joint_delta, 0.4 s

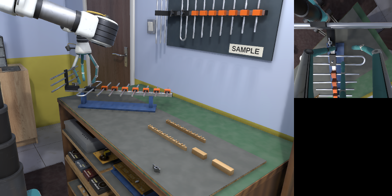R joints 69 19 -87 114 70 -94 78, 448 63 130, 0 0 -100, 96 27 0, 66, tips 0 -36 199, 36 20 200, -36 20 199. Torso joints 485. Base. Camera -57 -1120 453, 58 75 -32, 79 -61 2

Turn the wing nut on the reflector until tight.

R491507493546493490536504t500494500i500500500m499500500 B500500500
